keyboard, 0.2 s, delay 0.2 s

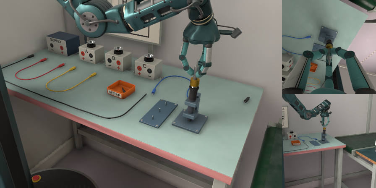R 170 328 701, 0 100 0, -64 0 -77, 8, tips 0 -11 152, 11 6 152, -12 7 152. Camera 1320, 1 51 86, 100 -2 0

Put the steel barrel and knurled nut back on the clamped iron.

> f3 q8 z4 thumb 0 -3 1 index 2 2 1 middle -2 1 1
